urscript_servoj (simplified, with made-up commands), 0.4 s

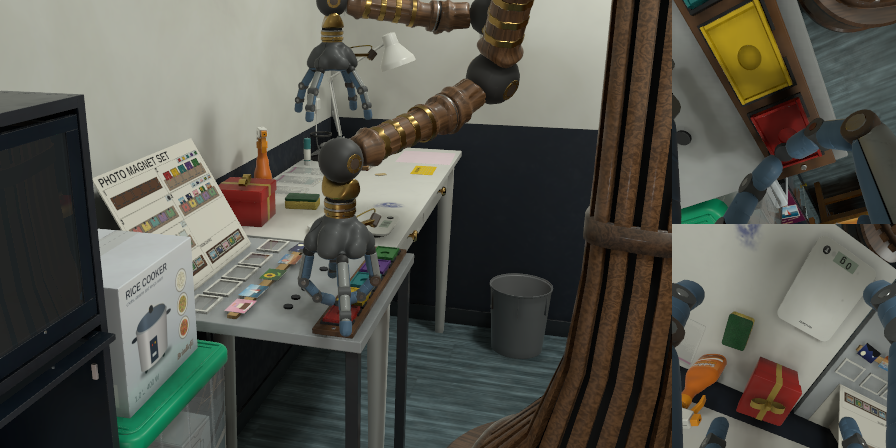R joints 34 52 -73 83 50 -99 -51, 744 -177 302, 0 0 -100, 0 100 0, 195, tips 0 -110 179, 109 0 179, 0 109 179, -109 0 179. L joints -63 38 134 106 -26 -78 -35, 365 403 41, 1 1 -100, -80 -60 -1, 13, tips 0 17 163, 137 0 165, 0 -16 163, -137 0 164. Torso joints 597. Base. Camera -343 1548 631, 50 -81 -30, -85 -53 0
right: servoj([0.5996, 0.9146, -1.2743, 1.4416, 0.8733, -1.7207, -0.8853])
right: rq_move(0)
right: set_thumb([0.000, -0.110, 0.179])
right: set_index([0.109, 0.000, 0.179])
right: set_middle([0.000, 0.109, 0.179])
right: set_ring([-0.109, 0.000, 0.179])
left: servoj([-1.1076, 0.6555, 2.3473, 1.8432, -0.4455, -1.3624, -0.6143])
left: rq_move(238)
left: set_thumb([0.000, 0.017, 0.163])
left: set_index([0.137, 0.000, 0.165])
left: set_middle([0.000, -0.016, 0.163])
left: set_ring([-0.137, 0.000, 0.164])
set_torso([0.597])
set_base([0.000, 0.000, 0.0000])

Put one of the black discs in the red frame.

right: servoj([0.6004, 0.9143, -1.2746, 1.4430, 0.8726, -1.7206, -0.8848])
left: servoj([-1.1072, 0.6520, 2.3582, 1.8192, -0.4521, -1.3502, -0.6116])
left: rq_move(242)
left: set_thumb([0.000, 0.016, 0.162])
left: set_index([0.141, 0.000, 0.162])
left: set_middle([0.000, -0.014, 0.161])
left: set_ring([-0.136, 0.000, 0.165])
set_base([0.000, 0.000, -0.0003])
